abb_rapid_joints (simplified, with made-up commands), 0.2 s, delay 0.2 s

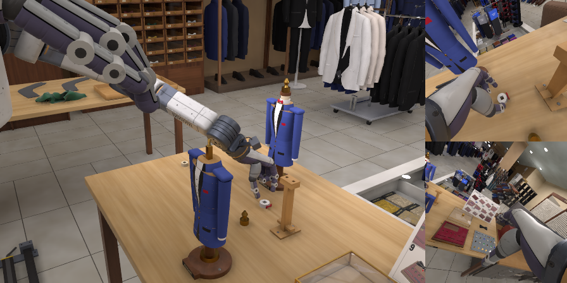R joints 110 100 -78 114 103 -64 -2, 449 -431 1367, 32 11 -94, 89 32 34, 96, tips 15 -12 123, 21 106 124, 4 106 125, -13 107 122, -28 104 102. L joints 57 31 -80 62 30 -49 93, 711 251 898, 15 -22 -97, -81 -58 1, 28, tips 15 -17 124, 15 -76 125, 6 -43 75, -10 -40 66, -21 -39 60. Torso joints 856. Camera 551 -670 1458, 1 92 -40, 100 -1 0
T_ROB_R: MoveAbsJ [110.3,99.6,-77.5,114.3,103.4,-64.3,-2.2], v10, fine, tool0;
T_ROB_R: g_MoveTo 96.0;
T_ROB_R: Set_thumb [15.0,-12.0,123.1];
T_ROB_R: Set_index [21.1,105.7,124.2];
T_ROB_R: Set_middle [4.0,106.3,125.3];
T_ROB_R: Set_ring [-12.5,106.7,121.6];
T_ROB_R: Set_little [-28.1,104.4,102.2];
T_ROB_L: MoveAbsJ [57.1,31.3,-79.6,61.7,29.7,-48.9,92.7], v10, fine, tool0;
T_ROB_L: g_MoveTo 27.7;
T_ROB_L: Set_thumb [15.1,-17.0,124.4];
T_ROB_L: Set_index [15.2,-76.2,125.3];
T_ROB_L: Set_middle [6.0,-43.3,74.7];
T_ROB_L: Set_ring [-9.7,-40.2,65.9];
T_ROB_L: Set_little [-21.0,-38.6,59.6];
Set_torso [856.2];

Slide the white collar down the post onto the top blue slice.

T_ROB_R: Set_thumb [14.9,-12.0,123.1];
T_ROB_L: MoveAbsJ [55.0,28.8,-79.6,56.4,28.1,-44.8,92.4], v150, fine, tool0;
T_ROB_L: g_MoveTo 20.0;
T_ROB_L: Set_thumb [15.1,-22.0,124.4];
T_ROB_L: Set_index [15.2,-71.2,125.3];
T_ROB_L: Set_middle [6.0,-43.3,74.9];
T_ROB_L: Set_little [-21.4,-38.6,59.4];
